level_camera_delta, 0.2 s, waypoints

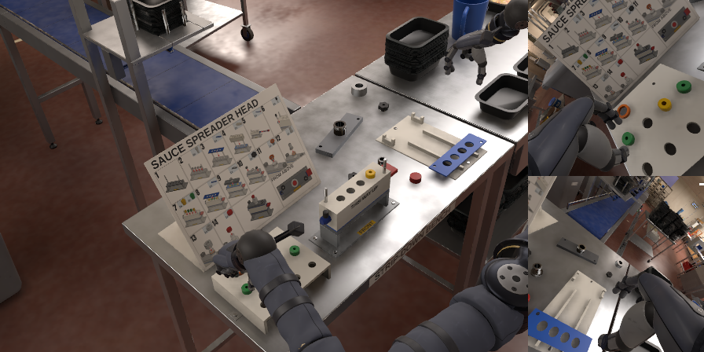R 445 824 1289, 0 100 0, -67 0 74, 70, tips 15 4 125, 24 89 126, 6 89 126, -10 41 66, -21 39 60. L -129 975 789, 0 100 0, 55 0 -84, 36, tips 15 -22 124, 24 -73 126, 7 -72 126, -10 -40 66, -21 -39 60. Base. Camera 1070, -6 66 75, 100 9 0

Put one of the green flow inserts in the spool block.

R500500500500500500501t500500500i500500500m500500500r500500500l500500500 L500508500t500500500i500500500m500500500r500500500l500500500 B500500500
